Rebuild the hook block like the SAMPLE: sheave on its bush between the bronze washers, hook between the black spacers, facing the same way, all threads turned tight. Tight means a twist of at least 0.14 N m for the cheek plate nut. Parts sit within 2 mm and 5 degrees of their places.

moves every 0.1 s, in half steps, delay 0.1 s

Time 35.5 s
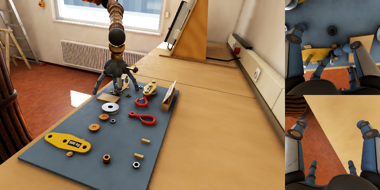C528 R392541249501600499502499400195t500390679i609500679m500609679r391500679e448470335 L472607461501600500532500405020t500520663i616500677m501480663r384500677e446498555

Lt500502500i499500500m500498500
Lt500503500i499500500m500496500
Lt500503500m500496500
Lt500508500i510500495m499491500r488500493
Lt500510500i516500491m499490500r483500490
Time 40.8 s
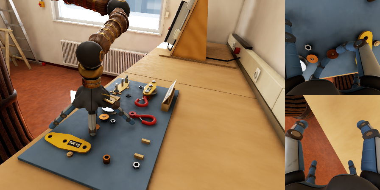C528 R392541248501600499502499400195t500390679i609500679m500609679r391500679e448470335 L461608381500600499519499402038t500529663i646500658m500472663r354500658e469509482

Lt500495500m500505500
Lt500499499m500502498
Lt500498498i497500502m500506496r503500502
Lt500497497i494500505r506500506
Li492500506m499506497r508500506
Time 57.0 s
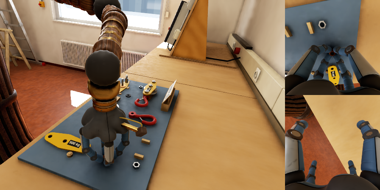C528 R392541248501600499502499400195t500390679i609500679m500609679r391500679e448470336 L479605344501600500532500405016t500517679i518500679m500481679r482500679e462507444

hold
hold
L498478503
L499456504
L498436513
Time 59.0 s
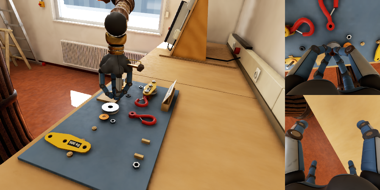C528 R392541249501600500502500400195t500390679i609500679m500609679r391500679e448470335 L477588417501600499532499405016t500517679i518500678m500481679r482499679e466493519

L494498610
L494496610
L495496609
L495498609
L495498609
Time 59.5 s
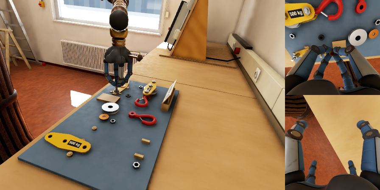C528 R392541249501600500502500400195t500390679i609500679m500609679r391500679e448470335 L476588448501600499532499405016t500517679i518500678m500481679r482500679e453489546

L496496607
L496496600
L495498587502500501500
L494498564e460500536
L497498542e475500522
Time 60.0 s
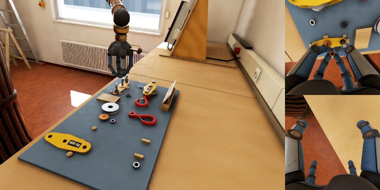C528 R392540249501600499502499400195t500390679i609500679m500609679r391500679e448470335 L475587476500600500531500405016t500517679i518500678m500481679r482499679e435484567

L499498519e491502509
Le501502498
hold
L496498499
L500496500
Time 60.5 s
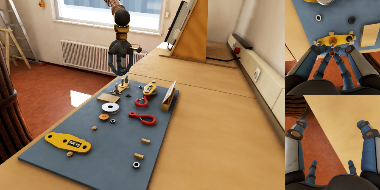C528 R392541249501600499502499400195t500390679i609500679m500609679r391500679e448471335 L475588481500600500531500405016t500517679i518500678m500481679r482499679e431485570

L506502495
L512504489
L514508488
L511510491
L505510496500498500500
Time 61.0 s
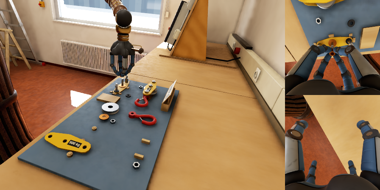C528 R392540249501600499502499400195t500390679i609500679m500609679r391500679e448471335 L478589480500600500532500405016t500517679i518500678m500481679r482499679e433486568

L498510499
L497510500
L497510500
L497506500
hold
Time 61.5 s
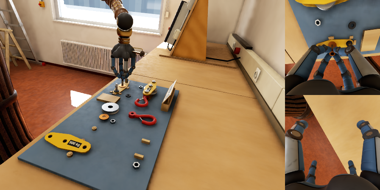C528 R392540249501600499502499400195t500390679i609500679m500609679r391500679e448471335 L478592479500600500532500405016t500517679i518500678m500481679r482499679e434488568

hold
hold
hold
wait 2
L497498498
hold
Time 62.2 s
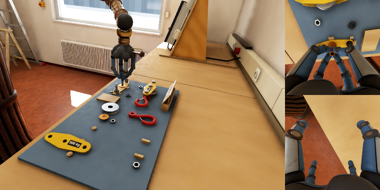C528 R392540249501600499502499400195t500390679i609500679m500609679r391500679e448471335 L478592479500600500532500405016t500517679i518500678m500481679r482499679e434488568

L498498499
hold
hold
L498494499
L497490498
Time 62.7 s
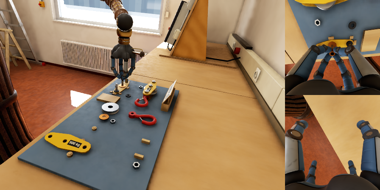C528 R392540249501600499502499400195t500390679i609500679m500609679r391500679e448471335 L478592479500600500532500405016t500517679i518500678m500481679r482499679e435488567

L496492499i487500493r515501491
L494498501
L493502503
L494506501
hold
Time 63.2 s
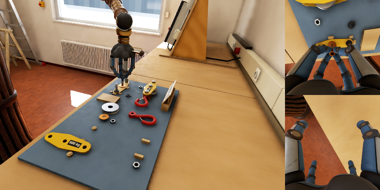C528 R392541249501600499502499400195t500390679i609500679m500609679r391500679e448471335 L478591479500600500532500405015t500517679i518500678m500482679r482500679e434487568

hold
L497490500
L496476502
L487476508
L478482511
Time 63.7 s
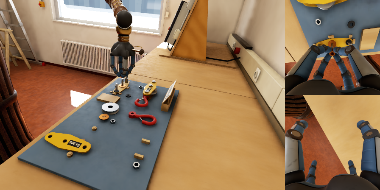C528 R392541249501600499502499400195t500390679i609500679m500609679r391500679e448471335 L478588479500600500532500405015t500517679i518500678m500482679r482500679e434486568

L484490509
L493496503
hold
hold
L506502495
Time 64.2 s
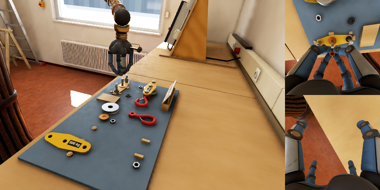C528 R392540249501600499502499400195t500390679i609500679m500609679r391500679e448471335 L475587481500600500532500405015t500517679i518500678m500482679r482500679e431484570

L514506490
L514508490
L509510494
L504510498
L500510500
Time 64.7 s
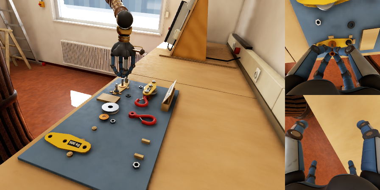C528 R392541249501600499502499400195t500390679i609500679m500609679r391500679e448471335 L478590479500600500532500405015t500517679i518500678m500482679r482500679e434486568

L497510500
L496510499
L497506500
hold
hold
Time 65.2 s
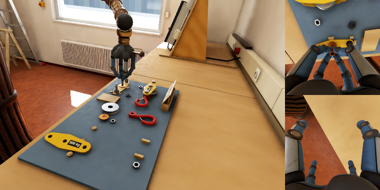C528 R392540249501600499502499400195t500390679i609500679m500609679r391500679e448471335 L478592479500600500532500405015t500517679i518500678m500482679r482500679e435487567

hold
L498512499
L498526499
L498534499
L498534499
L498528499
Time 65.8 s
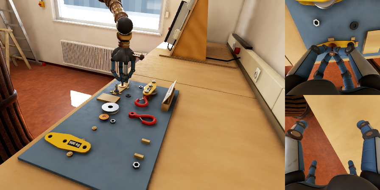C528 R392540249501600499502499400195t500390679i609500679m500609679r391500679e448471335 L478597479500600500532500405015t500517679i518500678m500481679r482500679e435491567

L498518499
Li487502493r515500492
hold
hold
L498498499t500494497i493501497m500509496r507500496
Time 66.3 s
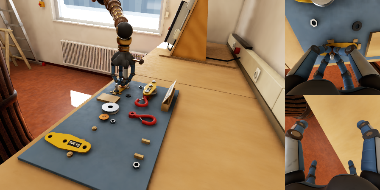C528 R392540249501600499502499400195t500390679i609500679m500609679r391500679e448471335 L478602479500600500532500405016t500516679i518500678m500481679r482499679e436493566

Lt500499500i500499500m499500500r500501500
Lt500501500i501500500m500499500r499500500
Lt500502500i502500500m500499500r499500500
L497498500t500502499i502501499m500499499r498500499
Lt500503499i503500499m500498499r498500499
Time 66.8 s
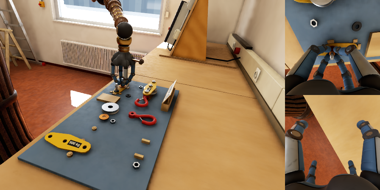C528 R392540249501600499502499400195t500390679i609500679m500609679r391500679e448471335 L479602479500600500532500405020t500518679i520499679m499479680r480499679e436493566

Lt500509500i508500500m500492499r492501500
Lt500514500i513500500m501487499r487501500
Lt500517501i517500501m501483500r482501501
Lt500518500i519500500m500482500r481500500
Lt500518500i520500500m500482500r480500500
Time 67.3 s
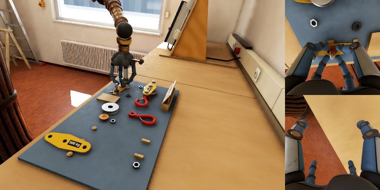C528 R392541249501600499502499400195t500390679i609500679m500609679r391500679e448471335 L478602479500600500532500405044t500532679i531500678m500468678r469500678e436493566

Lt500517500i519500500m500483500r482500500
Lt500512500i512500500
hold
Li502500500
hold
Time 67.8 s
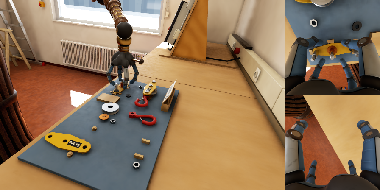C528 R392540249501600499502499400195t500390679i609500679m500609679r391500679e448471335 L478602479500600500532500405088t500554679i554500679m500446679r446500679e435493566

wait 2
L498492499
L498482499
L498466499502500501500
L497450500
L496442485500498500500
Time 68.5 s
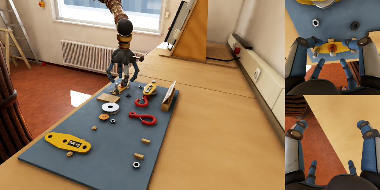C528 R392540249501600499502499400195t500390679i609500679m500609679r391500679e448471335 L479596479499600501532501405090t500555679i554500679m500445679r445500679e436491566

L493442461500494500500e518482481
L490458434500492500500
L488488413500490500500
L487510400500490500500
L486514398500488500500
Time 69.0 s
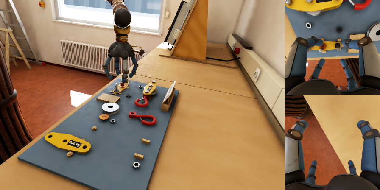C528 R392541249501600499502499400195t500390679i609500679m500609679r391500679e448470335 L477587463500600501539501408090t500555679i555500679m500445679r445500679e443487559

L485512399500488500500
L487512400498488499500
L486512402498488499500
L486512402498490499500
L485512406498490499500
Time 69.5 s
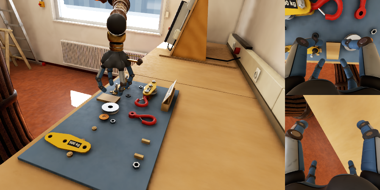C528 R392541249501600499502499400195t500390679i609500679m500609679r391500679e448470335 L473591435499600501550501413090t500555679i555500679m500445679r445500679e458493537

L487512418498490499500
L490510434498492499500
L494506457
L496502478498498499500
L497498493
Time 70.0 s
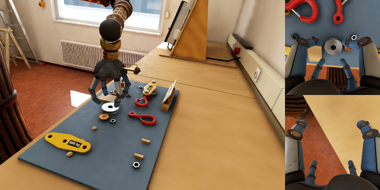C528 R392541248501600499502499400195t500390679i609500679m500609679r391500679e448470335 L471594416500600501555501417090t500555679i555500679m500445679r445500679e466498518

L497498500
hold
L498500503500500500500
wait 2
L497498505
hold
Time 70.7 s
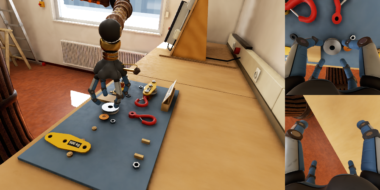C528 R392541248501600499502499400195t500390679i609500679m500609679r391500679e448470335 L471594415500600500556501417090t500555679i555500679m500445679r445500679e466499516

hold
hold
L499516502
L498534503
L496540502e497536498
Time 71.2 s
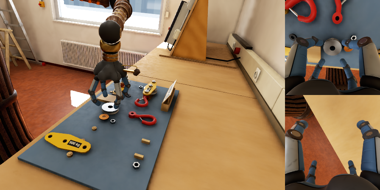C528 R392541248501600499502499400195t500390679i609500679m500609679r391500679e448470335 L471597416500600500556501417090t500555679i555500679m500445679r445500679e466499517

L497534500e497532498
L498526503e499518494
L498518503
hold
L499500502
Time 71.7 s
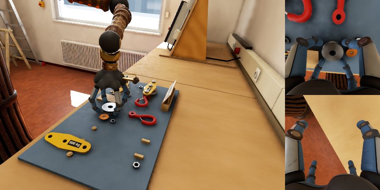C528 R392541248501600499502499400195t500390679i609500679m500609679r391500679e448471335 L471605416499600500556501417090t500555679i555500679m500445679r445500679e466505516

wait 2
Lt500497500i498500500m500503500r503500500
Lt500495500i496500500m500505500r505500500
Lt500495500
Lt500495500i496500500m500505500r505500500
Lt500495500i496500500m500505500r505500500
Lt500495500i496500500m500505500r505500500
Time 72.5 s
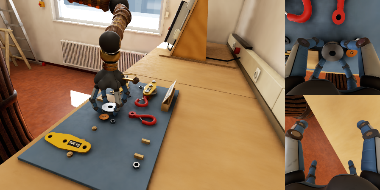C528 R392541248501600499502499400195t500390679i609500679m500609679r391500679e448471335 L471605416500600500556500417080t500549679i551500678m500450679r450500679e466505516

Lt500495500i496500500m500505500r505500500
Lt500499500i496500500m500505500r505500500
Li496500501m500499500r499500500
Lt500496498i496500499m500505498r505500498
Lt500487496i485500495m500516494r516500494
Lt500480492i475500489m500527489r528500489
Lt500478492i472500488m500530488r530500488
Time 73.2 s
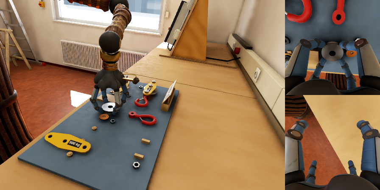C528 R392541248501600499502499400195t500390679i609500679m500609679r391500679e448471335 L471605416500600500556501417070t500544679i545500678m500455678r455500678e466505516

hold
hold
Lm499530488
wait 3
L497478500
L498456503
L499432512
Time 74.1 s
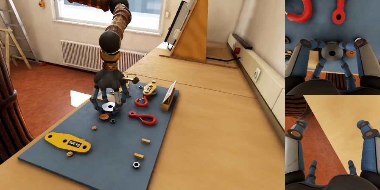C528 R392541248501600499502499400195t500390679i609500679m500609679r391500679e448471335 L471603416500600500556501417068t500543679i544500678m500455678r456499678e466505516

L500420527
L504440561
L509472595
L512490611
L511492613
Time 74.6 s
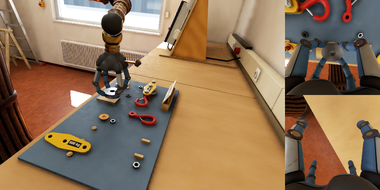C528 R392541248501600500502500400195t500390679i609500679m500609679r391500679e448470335 L472589428500600500556500417068t500543679i544500678m500456678r456500678e462494529

L509494609
L510494607e445496581
L510494607e440494582
L509494606e440482575
L509494599
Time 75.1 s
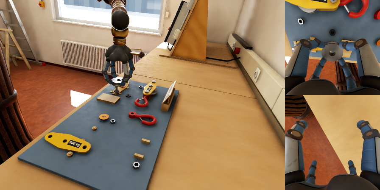C528 R392541249501600499502499400195t500390679i609500679m500609679r391500679e448470335 L476588458500600500556500417068t500543679i544500678m500456678r456500678e446491555

L508494586
L505494562
L501494540m498529488r528502488
L500494517
L499496504
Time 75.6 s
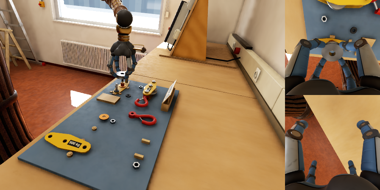C528 R392540249501600499502499400195t500390679i609500679m500609679r391500679e448471335 L478588479500600500556500417068t500543679i544500678m500455678r456500678e433487569

hold
hold
hold
hold
hold
L497496498
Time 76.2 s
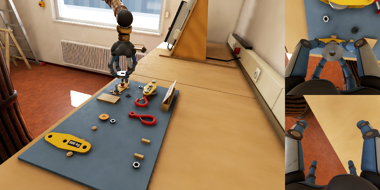C528 R392540249501600499502499400195t500390679i609500679m500609679r391500679e448471335 L478588480500600500556500417068t500543679i544500678m500456678r456500678e433487569

hold
hold
hold
L498512499
L500528497498500499500
L498532499
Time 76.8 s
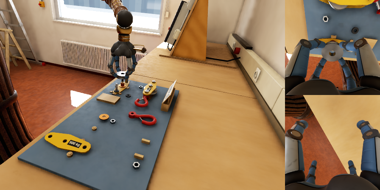C528 R392540249501600499502499400195t500390679i609500679m500609679r391500679e448471335 L478590480500600500556500417068t500543679i544500678m500456678r456500678e433488568

L500526500
L497514500r529500488
hold
hold
hold
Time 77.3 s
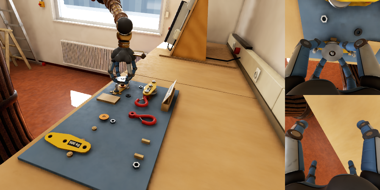C528 R392540249501600499502499400195t500390679i609500679m500609679r391500679e448471335 L478596479500600500556500417068t500543679i544500678m500455678r456500678e434492568

hold
L497498498
L497500498
L497504500
L497504500
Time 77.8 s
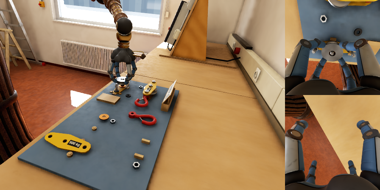C528 R392540249501600499502499400195t500390679i609500679m500609679r391500679e448471335 L478597479500600500556500417068t500543679i544500678m500455678r456500678e434492568

L497504500
hold
hold
hold
L496504499
L496512499
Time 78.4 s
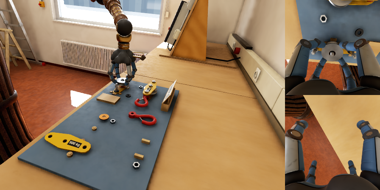C528 R392540249501600499502499400195t500390679i609500679m500609679r391500679e448471335 L478598479500600500556500417068t500543679i544500678m500455678r456500678e434493568

L498514499
L498508499
L498502499
hold
hold
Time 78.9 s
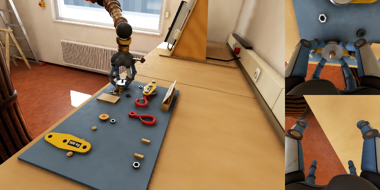C528 R392540249501600499502499400195t500390679i609500679m500609679r391500679e448471335 L478602479500600500556500417068t500543679i544500678m500455678r456500678e434496567

L497498500t500484494i479501492m499522492r522500492
Lt500495498i492500498m500508498r508500498
L497498500t500501500i501500500m500499500r499500500
Lt500501500i501500500m500499500r499500500
Lt500501500i502500500m500498500r499500500
Lt500502500i502500500m500498500r498500500
Lt500506500i505500500m500495500r495500500
Lt500508500i507500500m500493500r492500500
Lt500506500i505500500m500495500r494500500
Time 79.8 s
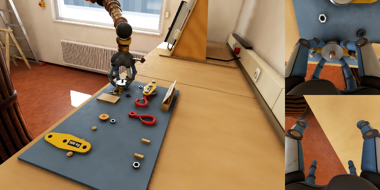C528 R392541249501600499502499400195t500390679i609500679m500609679r391500679e448471335 L478602479500600500556500417079t500549679i549500679m500451679r451500679e434496567

Lm500497500
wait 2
L498496499i501500500
L498484499
L498468499
L499446494
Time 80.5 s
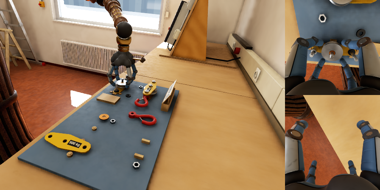C528 R392541249501600499502499400195t500390679i609500679m500609679r391500679e448471335 L478601479500600500556500417088t500554679i554500679m500447679r447500679e434495567

L501434481
L510454448500504500500
L519484413502508501500
L526502396502508501500
L526508394500508500500e570524415
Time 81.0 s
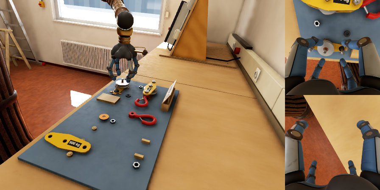C528 R392540249501600499502499400195t500390679i609500679m500609679r391500679e448471335 L481589468500600500553500415088t500554679i554500679m500446679r447500679e442489560

L523508397498510499500e562530412
L521508397500510497500
L521506397500508497500
L521508397498508499500
L523508397498510499500
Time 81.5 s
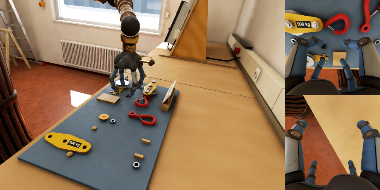C528 R392541249501600499502499400195t500390679i609500679m500609679r391500679e448471335 L488592439500600500546500411088t500554679i554500679m500446679r447500679e459494535

L524508400498510499500
L521506407498508499500
L519506421500506497500
L514504442500504497500
L506502463498502499500
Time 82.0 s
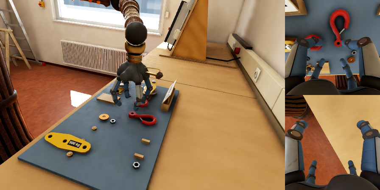C528 R392541248501600499502499400195t500390679i609500679m500609679r391500679e448471335 L495595412500600501539501408088t500554679i554500679m500446679r447500679e468498510

L503498485498502499500
L500498500
hold
hold
hold
